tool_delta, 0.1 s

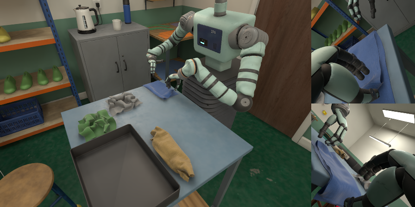R -21 543 1051, -1 71 -70, -1 -70 -71, 44, tips 13 11 104, 18 68 105, 4 68 105. L 95 540 866, -9 100 5, 82 10 -56, 27, tips 13 -19 105, 18 -60 105, 4 -59 105. Base. Camera 576, -1 60 80, 100 1 0

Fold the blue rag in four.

R498498499499505496500t500500500i500500500m500500500 L500499501496501504501t500500500i499500500m500500500 B500500500
